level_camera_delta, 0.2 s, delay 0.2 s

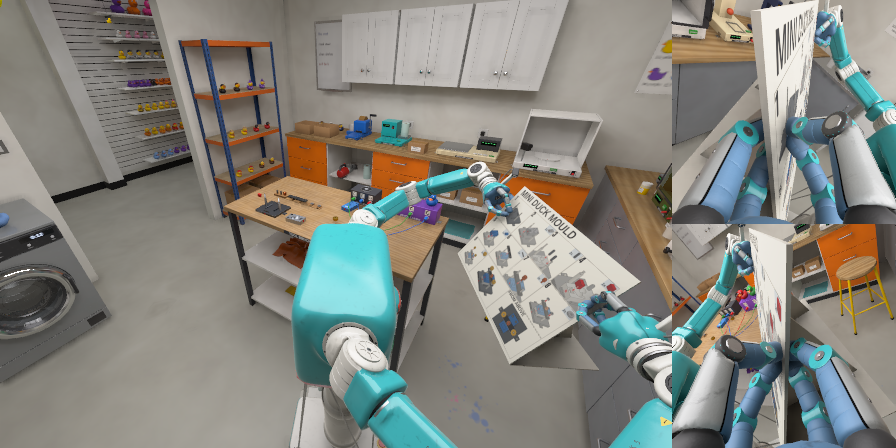R 502 419 384, 22 20 95, 24 94 -25, 0, tips 0 -9 119, 5 0 123, 0 5 124, -11 0 120. L 532 423 757, 5 21 -98, -27 -94 -21, 0, tips 0 9 119, 5 0 123, 0 -4 124, -11 0 120. Base. Camera 806, 0 52 85, 100 1 0

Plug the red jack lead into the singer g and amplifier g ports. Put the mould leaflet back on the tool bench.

R501500500500501500499t499512493i459502446m499457441r535504466 L501501500501499500499t499488493i460497447m499543438r535495466 B414479641
